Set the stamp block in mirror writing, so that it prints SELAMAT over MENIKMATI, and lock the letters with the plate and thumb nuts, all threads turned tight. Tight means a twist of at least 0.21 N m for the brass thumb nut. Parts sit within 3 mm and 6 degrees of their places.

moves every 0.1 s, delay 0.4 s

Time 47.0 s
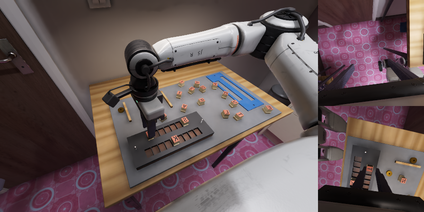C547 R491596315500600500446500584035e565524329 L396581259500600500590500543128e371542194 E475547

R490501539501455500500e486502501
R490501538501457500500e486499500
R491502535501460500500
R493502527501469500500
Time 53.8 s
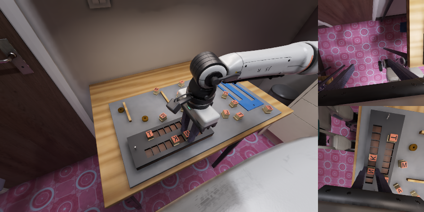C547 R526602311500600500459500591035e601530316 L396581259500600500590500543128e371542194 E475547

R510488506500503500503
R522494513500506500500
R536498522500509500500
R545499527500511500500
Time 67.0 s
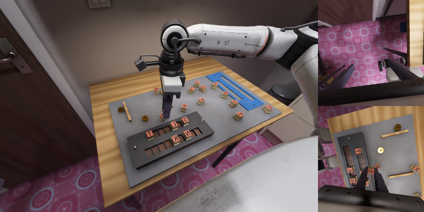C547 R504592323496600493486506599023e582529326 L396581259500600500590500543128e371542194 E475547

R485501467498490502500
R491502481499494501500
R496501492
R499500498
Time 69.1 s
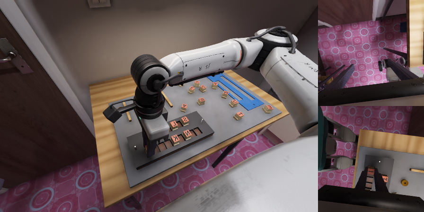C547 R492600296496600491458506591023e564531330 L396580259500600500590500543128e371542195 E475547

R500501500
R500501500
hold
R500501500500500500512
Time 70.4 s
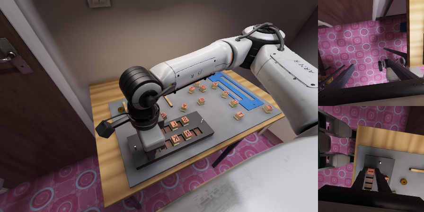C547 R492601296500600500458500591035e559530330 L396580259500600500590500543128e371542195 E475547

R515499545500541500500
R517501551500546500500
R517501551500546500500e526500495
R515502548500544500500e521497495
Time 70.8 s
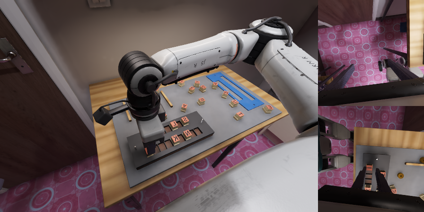C547 R494595301500600500475500597035e565527329 L396580259500600500590500543128e371542195 E475547

R514502544501540500500e515499496
R510502532501529499500
R506502519501518500500
R503502508501508500500
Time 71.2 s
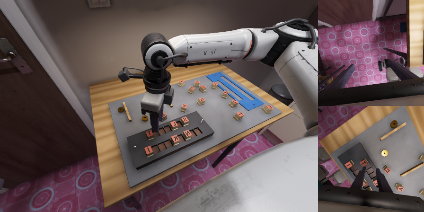C547 R500596320500600499535501593038e575528327 L396581259500600500590500543128e371542194 E475547

hold
hold
R499500500
R499501500
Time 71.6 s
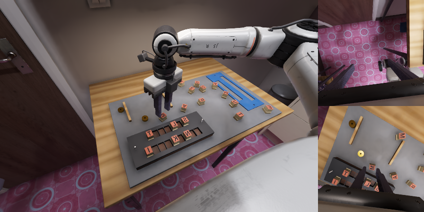C547 R505597335500600500575500566038e580529326 L396581259500600500590500543128e371542194 E475547

R499507500
R500513499500499500500
R500516500
R500516500500499500500
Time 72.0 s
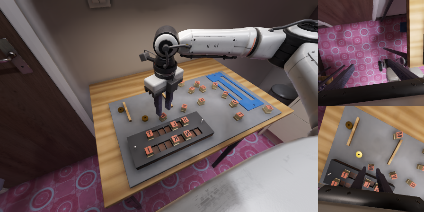C547 R505597336500600500575500566038e580529326 L396581259500600500590500543128e371542194 E475547

R500513500
R500508500
R500504500
hold
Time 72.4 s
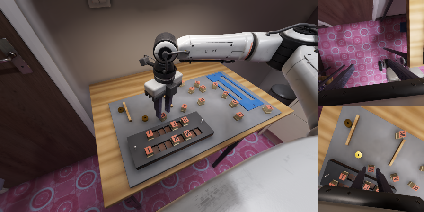C547 R505602335500600500574500567038e579532327 L396581259500600500590500543128e371542194 E475547

hold
R500500500500500500462
hold
hold
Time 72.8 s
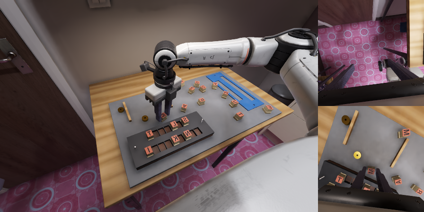C547 R505606335500600500574500567038e579533327 L396581259500600500590500543128e371542194 E475547

hold
hold
hold
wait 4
R500486500
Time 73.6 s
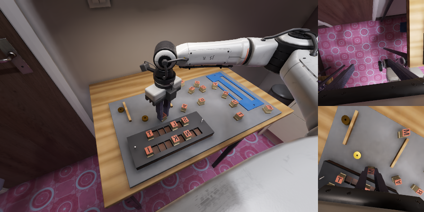C547 R505606335500600500574500567023e579533327 L396581259500600500590500543128e371542194 E475547

R500472499500501500500
R504469497499506500500
R509475495498514500500
R517485491498527500500
R524495486497539500500
R527499485496543500500e531498487
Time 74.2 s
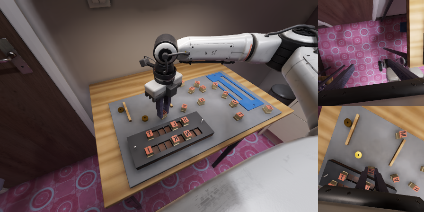C547 R505598335500600500575500566023e580529326 L396581259500600500590500543128e371542194 E475547

R527500485496544500500e528499486
R526500485496544499500e527499485
R526500484495544498500
R527500484495544498500
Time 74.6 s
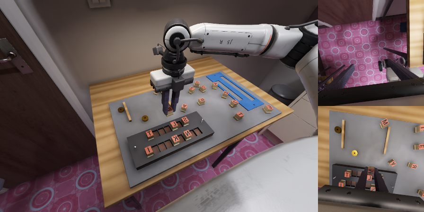C547 R513592330498600497597503525023e591527322 L396581259500600500590500543128e371542194 E475547

R527501485495543498500
R526501485495541497500
R523501486495538497500
R516501491496528497500
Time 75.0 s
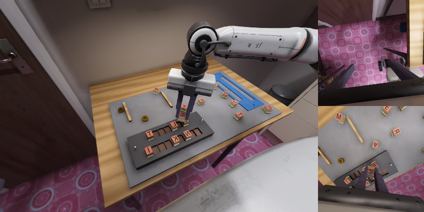C547 R525593324496600493591501458023e604528314 L396581259500600500590500543128e371542194 E475547

R510501495497517498500
R505501497498508499500
hold
hold
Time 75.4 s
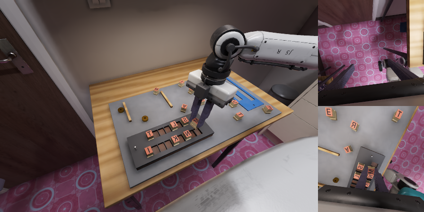C547 R536593317493599489551494414023e614530306 L396581259500600500590500543128e371542194 E475547

hold
R499506501
R499511501
R500512500
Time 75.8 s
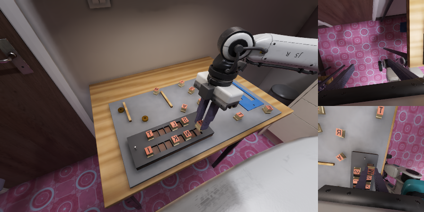C547 R538593316493599487541491409023e615531304 L396581259500600500590500543128e371542194 E475547

R500510499
R500507500
R500505501
R501503502
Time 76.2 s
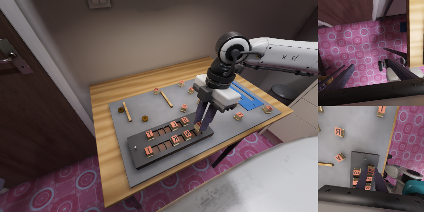C547 R538596317493599487542491409023e614531305 L396581259500600500590500543128e371542194 E475547

R501501503501500500500
R501502503502500499500
R500503503504500498500
R500505502507500497500
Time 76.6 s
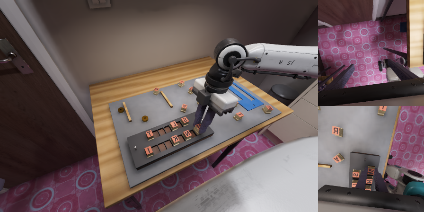C547 R538599317493599487542491409023e615532305 L396581259500600500590500543128e371542194 E475547

R500506501508500496500
R499505500506500497500
R499504500505500498500
hold
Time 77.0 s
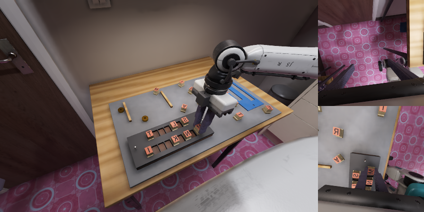C547 R538600317496599491542494409023e614532305 L396581259500600500590500543128e371542195 E475547

hold
hold
R499500500500500500512
hold
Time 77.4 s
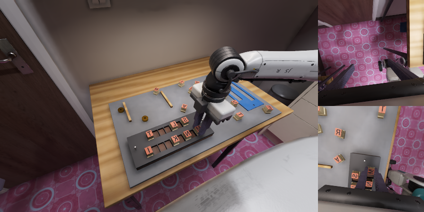C547 R538602317500600500541500409023e612532307 L396581259500600500590500543128e371542194 E475547

hold
hold
hold
hold
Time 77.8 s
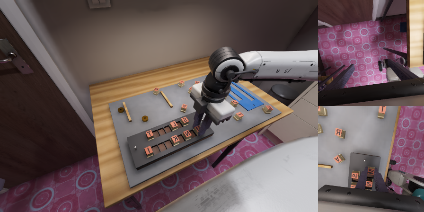C547 R538602316500600500541500409023e612532307 L396581259500600500590500543128e371542194 E475547

R501496500
R501487500
R501483505500498500503
R502488513500495500500
R505494529500490500500e499494500
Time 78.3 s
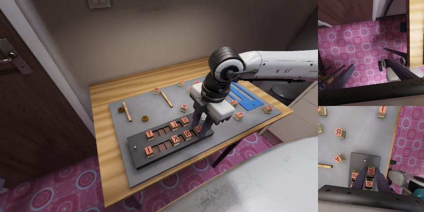C547 R537602317500600500541500409035e612532307 L396581259500600500590500543128e371542194 E475547

R510497548500483500500
R512499559500479500500
R512501562500478500500
R512501563501478500500
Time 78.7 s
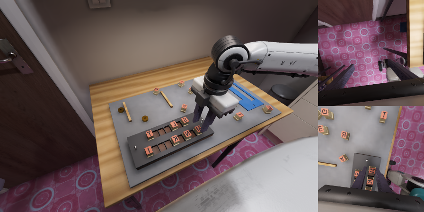C547 R538596319500600500545500411035e612531307 L396581259500600500590500543128e371542194 E475547

R513500563502478500500
R513500563502478500500
R512501563501478500500
R512502561501479499500
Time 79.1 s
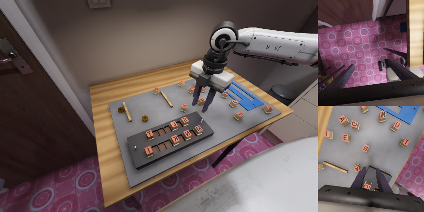C547 R543596347499600499572499430038e608530311 L396581259500600500590500543128e371542194 E475547

R511502558502480499500
R509503547502483500500
R506503532501489500500
R504502518501494500500
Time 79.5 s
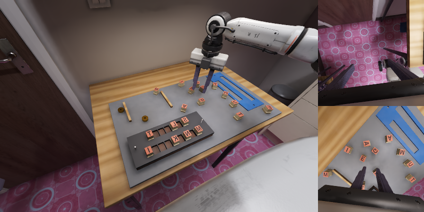C547 R549596374499600499591500458038e596530319 L396581259500600500590500543128e371542194 E475547

R501502507
hold
R500501500501500499500
R500500500
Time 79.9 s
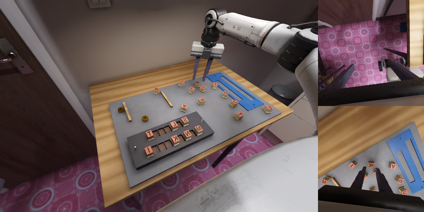C547 R552596391499600499597500477038e585530324 L396581259500600500590500543128e371542194 E475547

hold
R500500500
R500501500
R500507500
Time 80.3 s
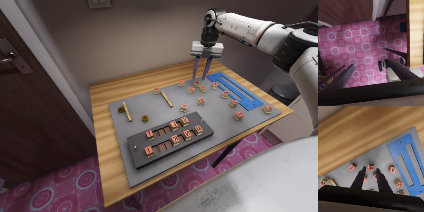C547 R553597393500600500598500480038e584531325 L396581259500600500590500543128e371542194 E475547

R500514500
R501517500
R501516500
R500513500
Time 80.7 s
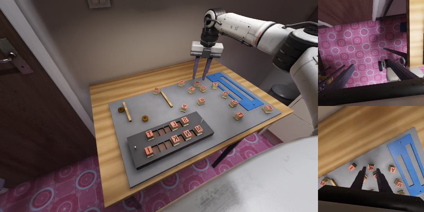C547 R553597393500600500598500479038e584531325 L396581259500600500590500543128e371542194 E475547

R500508500
R500504500
hold
hold
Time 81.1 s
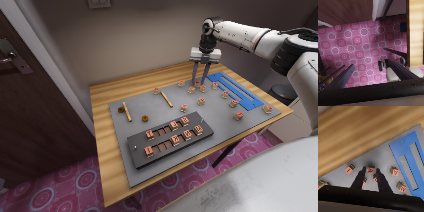C547 R553605393500600500598500479038e584534325 L396581259500600500590500543128e371542194 E475547

R500500500500500500462
hold
hold
hold
hold
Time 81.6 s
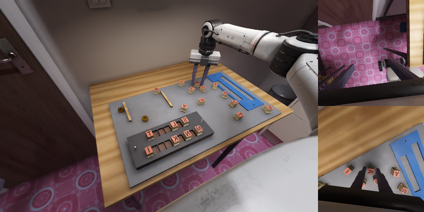C547 R553606393500600500598500479038e584534325 L396581259500600500590500543128e371542194 E475547

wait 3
R499485500e500491499
R499472499500499500500e501484499
R496469493500494501500
R491475483499486501500
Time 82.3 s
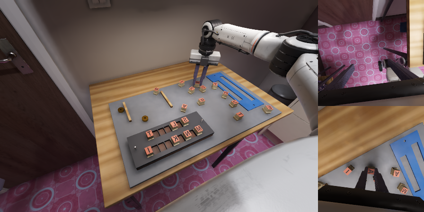C547 R553606393500600500598500479023e584534325 L396581259500600500590500543128e371542194 E475547

R482485468498473501500
R473494455498462501500
R470499450498457502500
R470500449497456503500
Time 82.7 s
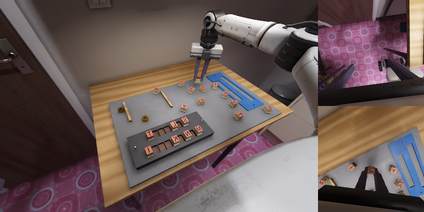C547 R552595391499600500599501486023e587528324 L396581259500600500590500543128e371542194 E475547

R470501448497456504500
R469501448497456504500
R469500448498456504500
R469500448498456504500e496498502
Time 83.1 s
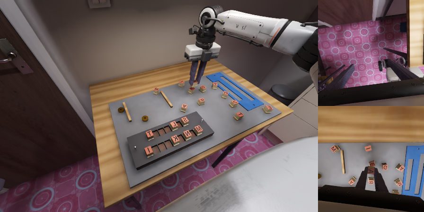C547 R540592371498600498590502543023e595529320 L396581259500600500590500543128e371542194 E475547

R469501448498457505500
R469501449498457506500
R471501451499459506500
R473501456499463505500
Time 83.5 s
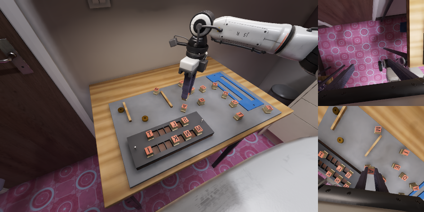C547 R527592348496600494543507590023e596529319 L396581259500600500590500543128e371542194 E475547

R481502468499473504500
R488501481499483503500
R494500491
R498501497500498500500
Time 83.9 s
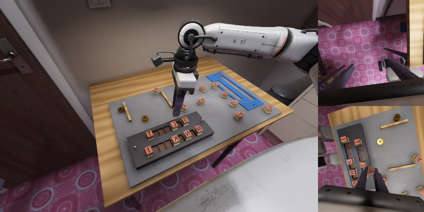C547 R515592329494599490487509599023e593529321 L396581259500600500590500543128e371542194 E475547

R500501500500500500500
hold
hold
R500505500
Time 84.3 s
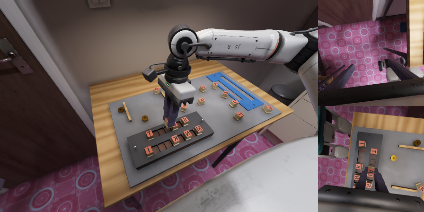C547 R509593319493599488458508591023e588530323 L396581259500600500590500543128e371542194 E475547

R500511500
R500513500
R500510500
R500507500
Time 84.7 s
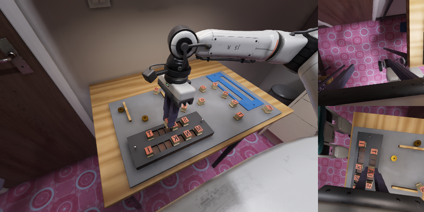C547 R509593319493599488458508591023e589531323 L396581259500600500590500543128e371542194 E475547

R500505500
R501503502
R501501504
R501502504502500499500e497497501
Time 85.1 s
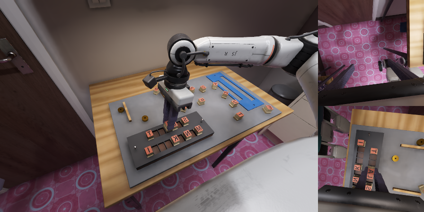C547 R509598319493599488458509591023e589532323 L396581259500600500590500543128e371542194 E475547

R500503503505500498500e495496502
R500505502507500497500
R500506501507500496500
R499505500506500497500
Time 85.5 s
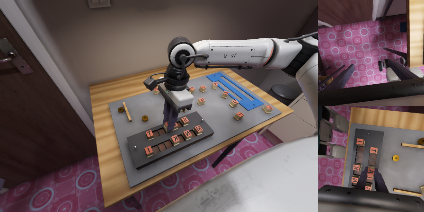C547 R509599319493599487458509591023e589533323 L396581259500600500590500543128e371542194 E475547

R499504500505500498500
R499502500503500499500
hold
hold
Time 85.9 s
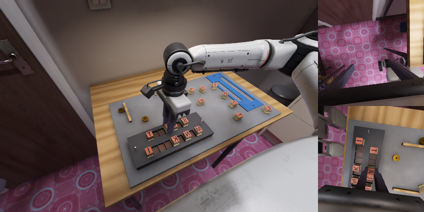C547 R509602319498600496458503591023e585533325 L396582259500600500590500543128e371542194 E475547

R500501500500500500512
hold
hold
hold
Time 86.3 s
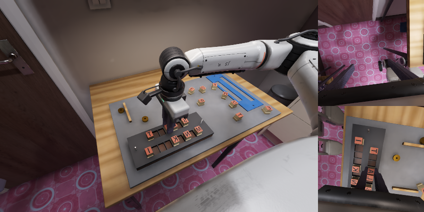C547 R509603319500600500458500591023e584533325 L396582259500600500590500543128e371542194 E475547

R500500500
hold
R500495500
R500486500
R499483504500502500503
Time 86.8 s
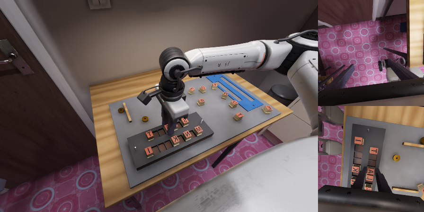C547 R509603319500600500458500591035e584533325 L396582259500600500590500543128e371542194 E475547

R498487513500506500500
R495493528500513500500
R490498545500521500500e490495503
R488500556500526500500e483497505
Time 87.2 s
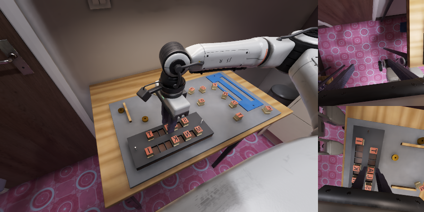C547 R509598320500600500460500591035e584531325 L396582259500600500590500543128e371542194 E475547

R488499560500527500500e479499506
R489500560501527500500
R489501560501528500500
R489502558501527500500
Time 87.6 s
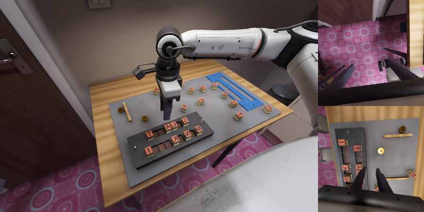C547 R505595338500600499488501599038e579528326 L396581259500600500590500543128e371542194 E475547

R489502555502525500500
R491503546502521500500
R493503531502514500500
R496502517502507500500
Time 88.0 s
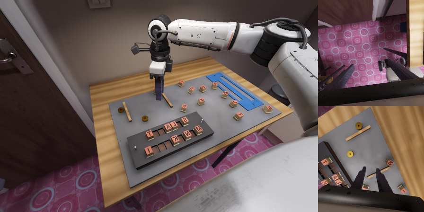C547 R500596364500600498529502596038e566529329 L396581259500600500590500543128e371542194 E475547

hold
hold
hold
R500507500500499500500
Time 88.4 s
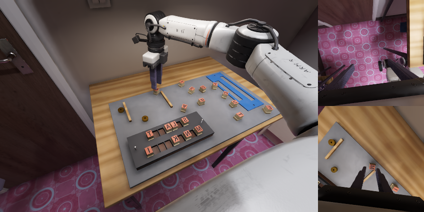C547 R497597378500600499550500586038e554530329 L396581259500600500590500543128e371542194 E475547

R500514500500498500500
R500518500
R500516500
R500513500
